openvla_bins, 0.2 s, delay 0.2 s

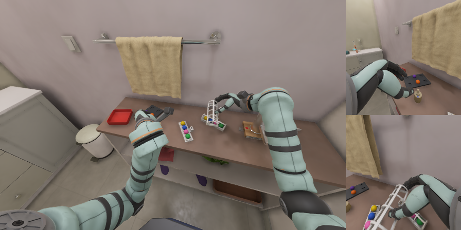R 193 -39 514, -66 41 63, 22 -69 69, 63, tips 13 2 104, 18 77 105, 4 77 105. L -84 7 464, 29 1 96, 87 42 -27, 30, tips 12 -18 104, 18 -60 105, 3 -60 105. Base. Camera 521, -6 -71 -70

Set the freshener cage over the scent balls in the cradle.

100 140 150 126 109 109 153 128 128 128 128 128 128 128 128 128 128 128 128 128 128 128 92 128 128 128 128 128 128 128 128 128 128 128 128
